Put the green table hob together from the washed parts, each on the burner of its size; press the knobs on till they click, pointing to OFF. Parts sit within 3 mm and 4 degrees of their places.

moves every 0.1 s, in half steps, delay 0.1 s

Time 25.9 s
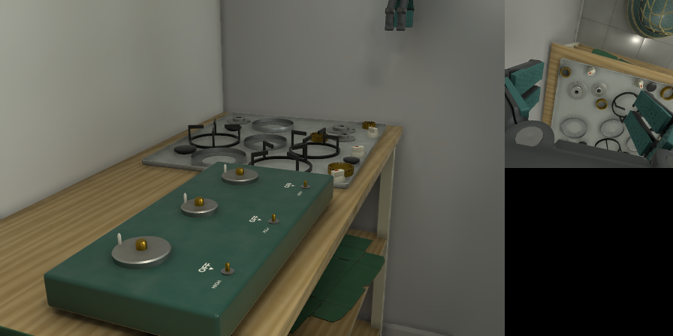C519 R594531623500600501459500409112e600404526

hold
B500500505
B500500519
R496500498 B500500537
B500500551
B500500560
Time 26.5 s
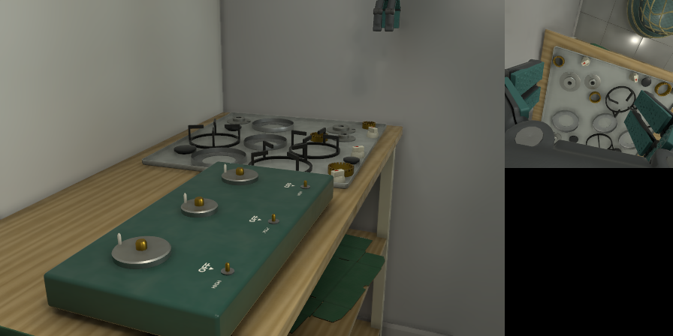C519 R581531618499600500467500406112e596404522

R499498498 B500500563
B500500558
B500500548
B500500533
R503500500 B500500515
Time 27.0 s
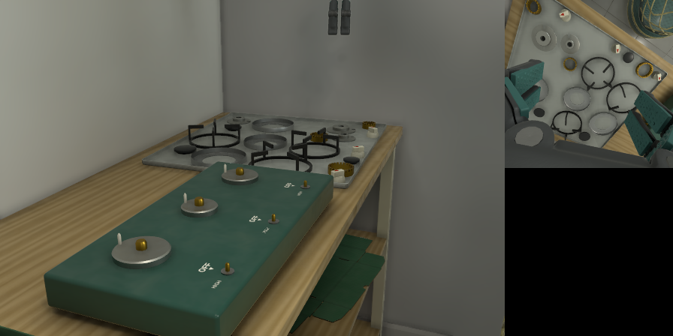C519 R550531599500600501485501401112e582405506

R507500503
hold
hold
hold
hold
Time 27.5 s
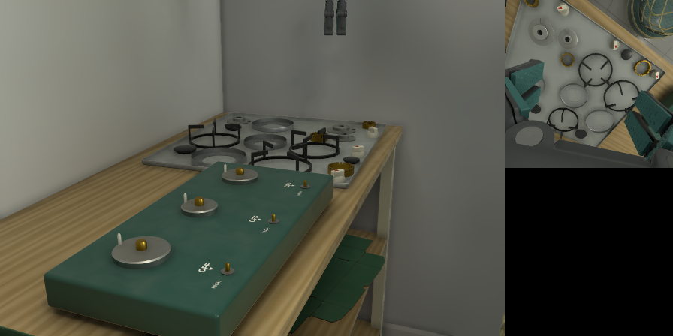C519 R547531596499600500488500401112e581404505

R500490500e500492500
R500476500e500476500
R502460499e502462499
R502450499e503456498
R502450499e503456498
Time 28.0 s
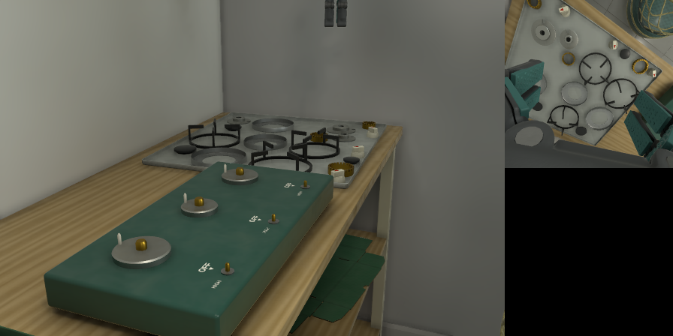C519 R547525596499600500488500401112e582400504

R499456498e502458499
R499458498e500460500
R500466500e497462502
R500480500e493472505
hold
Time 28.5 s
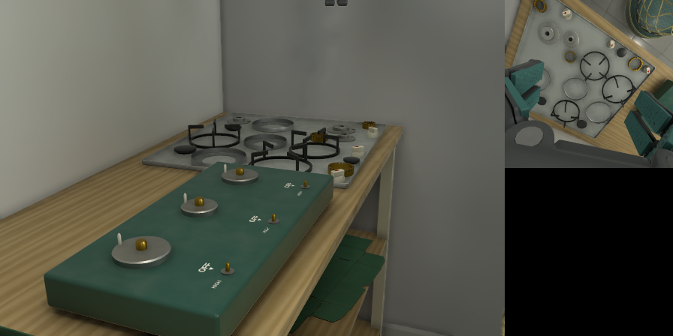C519 R547514596499600500488500401112e582388504

hold
hold
R502498499
hold
R499502498
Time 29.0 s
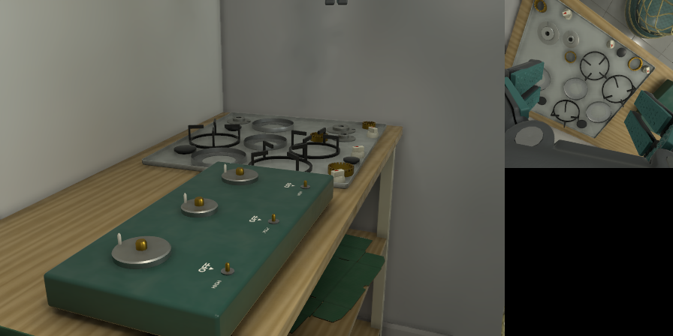C519 R547514596499600500488500401112e581387505

R496508498500502497500e499500508
R493518497499502496500e498500521
R488530496498504494500e495500535
R482540496499506491500e496502547
R474548494500506490500e496504557
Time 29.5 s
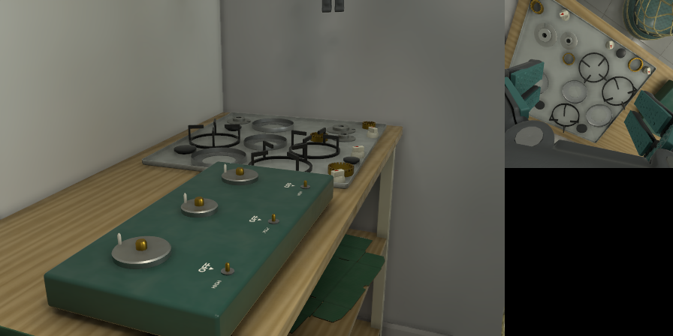C519 R546518596503600500486500401112e581387509

R469552490500506490500e496506567
R462554488500506493500e498508573
R454556484500508497500e500510579
R447554481503508500500e501512580
R441548478502506503500e504514581
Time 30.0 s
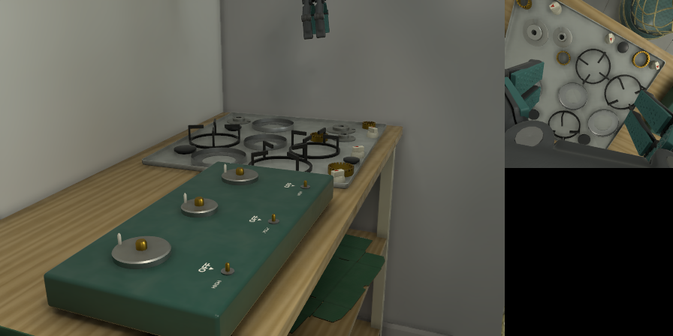C519 R536533593511599499480501402112e579389527

R438544475502506506500e505516580
R438536475501508509500e508516573
R441526476500508510500e508516566
R447518477500506510500e509514557
R453512479500504510500e509512547
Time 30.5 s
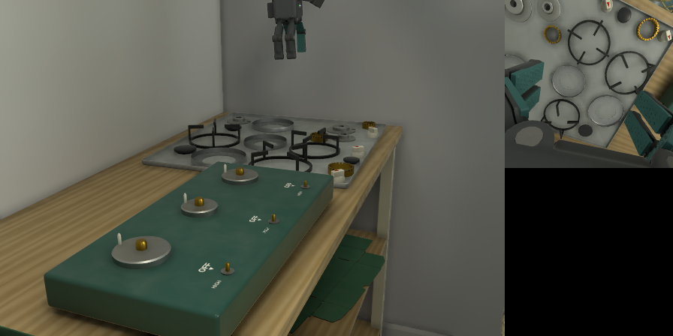C519 R519544588507600500473502404112e580394546

R464508484500504510500e508510536
R477504489e507506524
R491502494498502504500e505502514
Re502500506
hold
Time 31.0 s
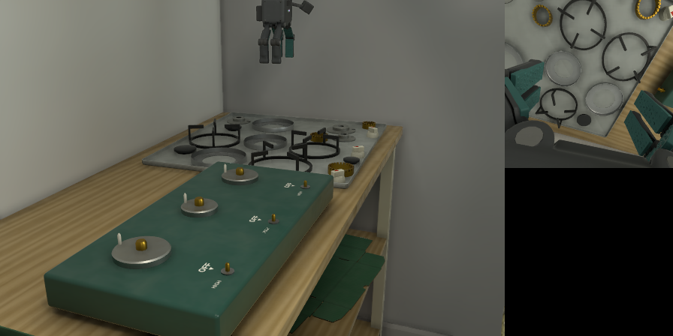C519 R511546584500600500470500405112e581396554

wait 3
R502498499
R500498497
R500498497
hold
hold
R500490500
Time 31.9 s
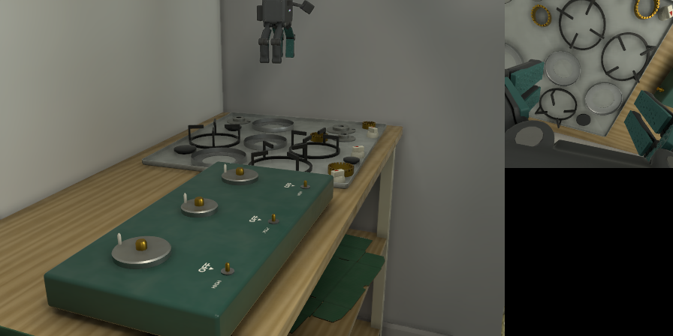C519 R511546584500600499470499405112e581396555

R499478498
R494464499
R486462500502500499460
R466496500502500499460
R447538501500500500460
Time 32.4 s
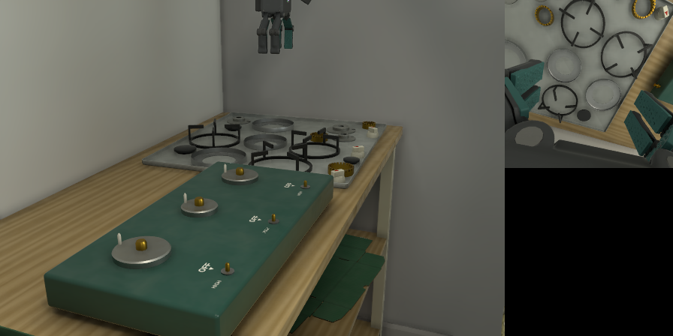C519 R510540584500600500470500405112e584394553

R439566504500500500460
R440576506500500500460
R445576502501500502462
R448576500
R448580500
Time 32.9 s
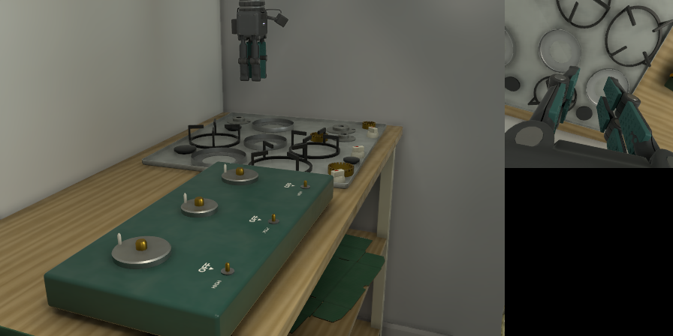C519 R495556585501600500470500405024e567408555

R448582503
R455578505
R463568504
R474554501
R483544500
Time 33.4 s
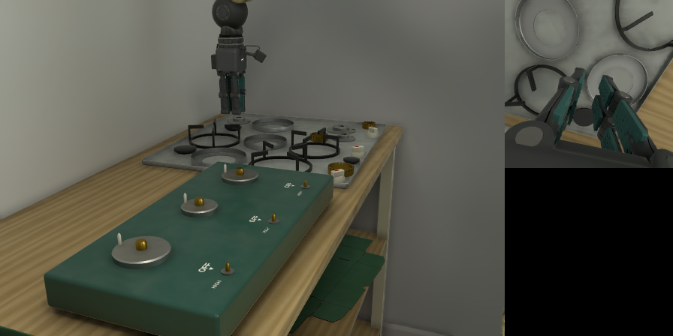C519 R482577586501600500470501405022e552426558

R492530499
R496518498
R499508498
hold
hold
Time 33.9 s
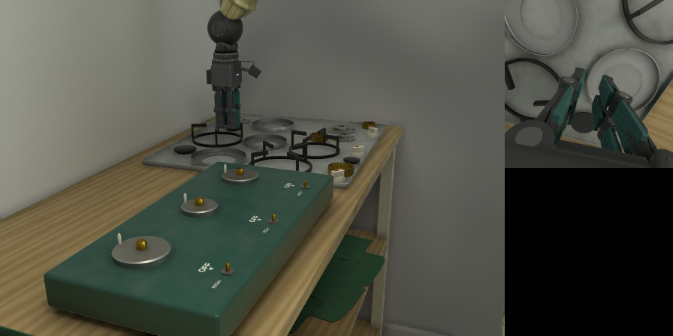C519 R479585586500600500470501405022e548433559

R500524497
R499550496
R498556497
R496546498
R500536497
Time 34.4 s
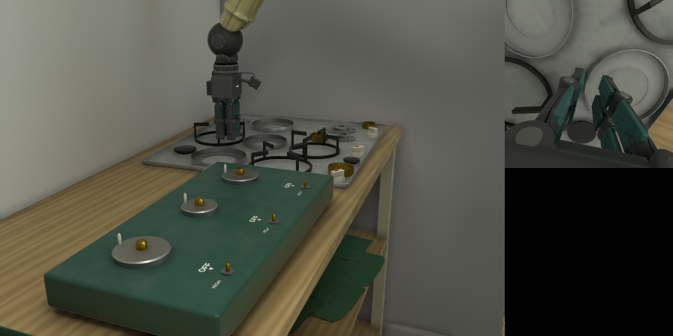C519 R479593585500600500470501404022e545439559

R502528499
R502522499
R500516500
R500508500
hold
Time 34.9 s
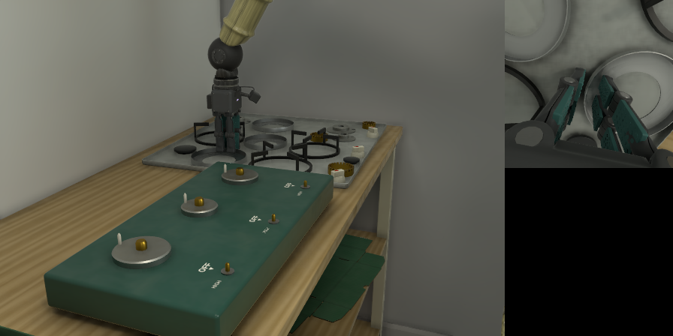C519 R478601585500600501470501404022e542444560

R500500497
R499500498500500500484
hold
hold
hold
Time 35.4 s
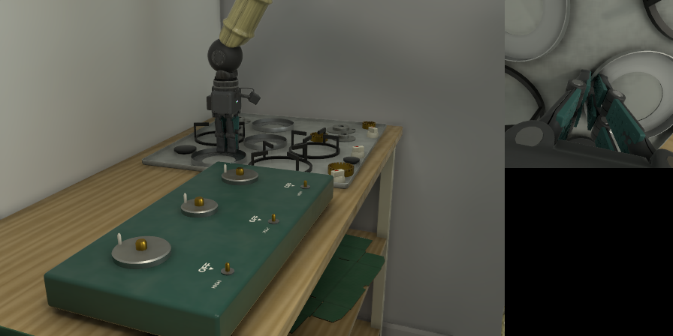C519 R478601585500600500470500404007e542445560

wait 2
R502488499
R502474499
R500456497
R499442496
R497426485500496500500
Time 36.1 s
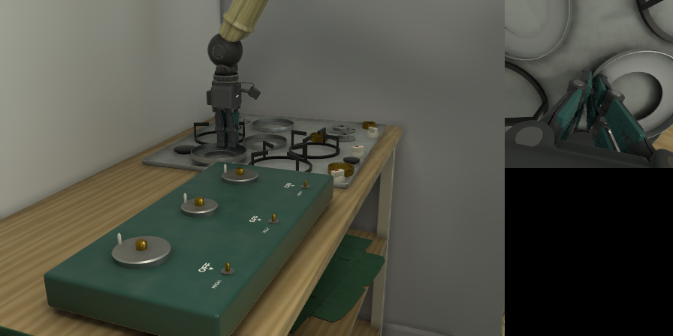C519 R478596585500600501470501404007e543441559

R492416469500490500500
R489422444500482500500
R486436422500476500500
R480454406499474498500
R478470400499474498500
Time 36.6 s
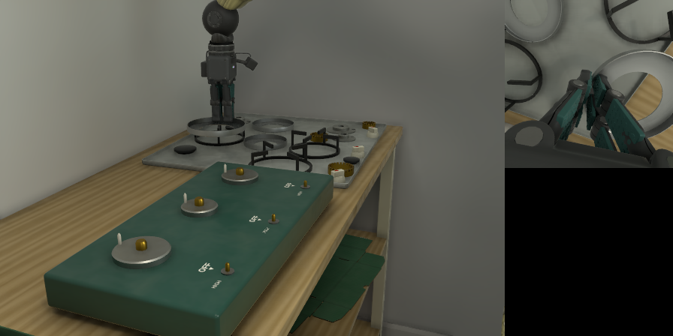C519 R477578576500600501480501402007e549426552

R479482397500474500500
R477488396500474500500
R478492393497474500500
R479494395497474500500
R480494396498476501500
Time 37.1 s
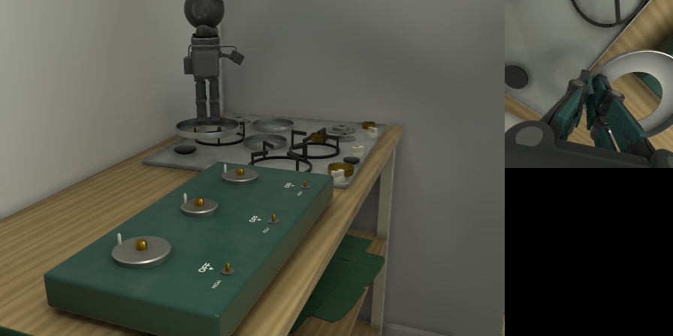C519 R470572546500600501507501400007e547423537

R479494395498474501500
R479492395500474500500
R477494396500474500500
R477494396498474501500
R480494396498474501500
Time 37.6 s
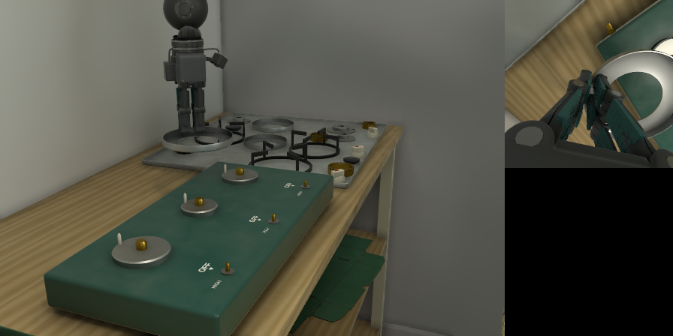C519 R464571518500600501531501405007e543424522

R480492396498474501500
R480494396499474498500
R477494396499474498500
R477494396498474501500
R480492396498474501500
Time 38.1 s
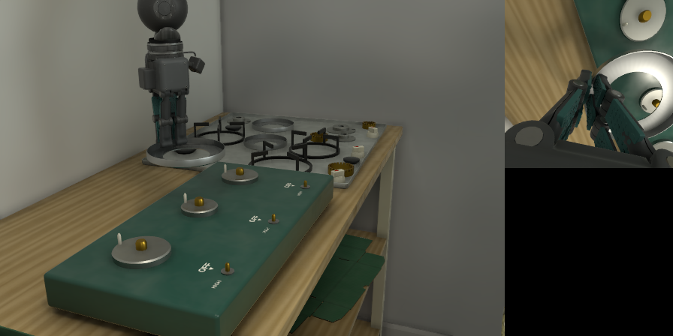C519 R458570492500600501552500415007e540427509

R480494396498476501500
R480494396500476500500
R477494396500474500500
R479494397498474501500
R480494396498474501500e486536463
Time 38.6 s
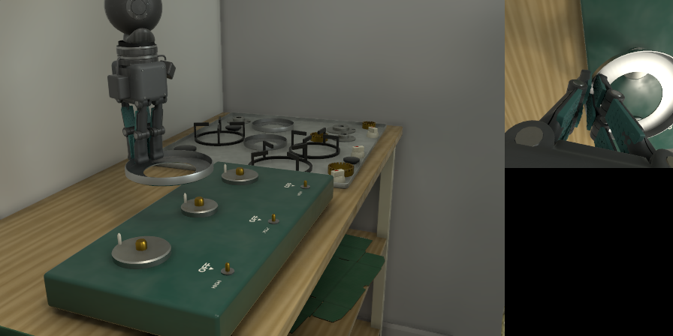C519 R451568461500600501573501431007e537434495

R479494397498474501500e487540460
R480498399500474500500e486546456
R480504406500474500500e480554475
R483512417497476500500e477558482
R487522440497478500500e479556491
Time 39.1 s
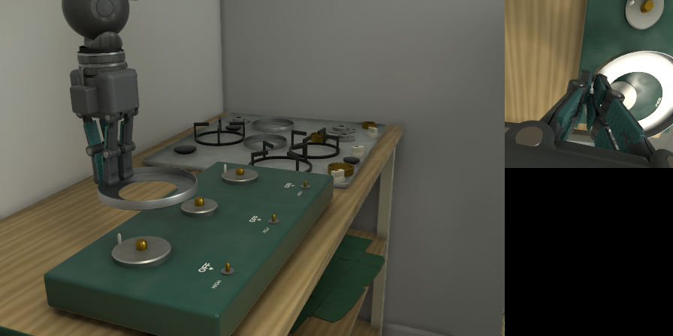C519 R445568433500600501588501452007e533446484

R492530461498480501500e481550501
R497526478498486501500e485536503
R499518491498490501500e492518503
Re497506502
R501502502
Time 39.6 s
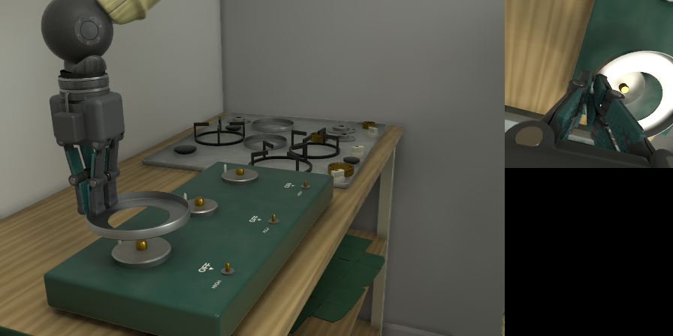C519 R443574423500600500594500467007e529457483

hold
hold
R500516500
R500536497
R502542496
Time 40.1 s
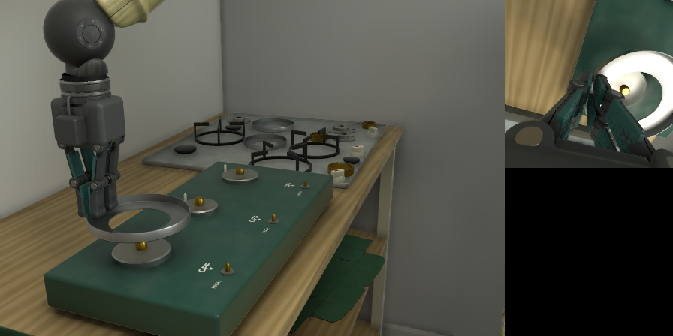C519 R443576423500600500594500467007e529458483

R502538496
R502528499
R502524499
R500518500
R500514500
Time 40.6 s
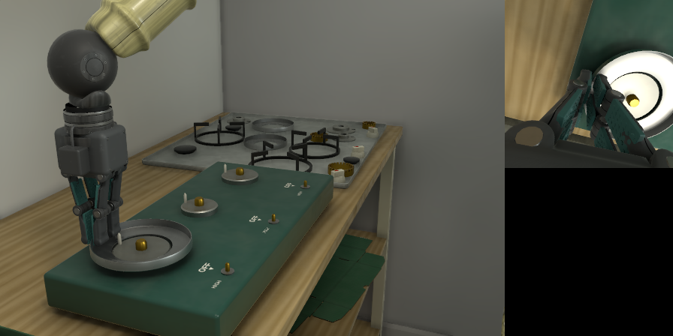C519 R443585422500600500594500467007e527464481

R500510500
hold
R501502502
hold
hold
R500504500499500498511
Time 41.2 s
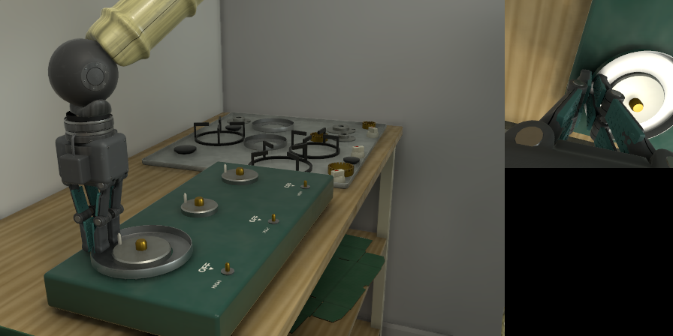C519 R443587422500600500594500467007e527466481

hold
R500502500
hold
hold
hold
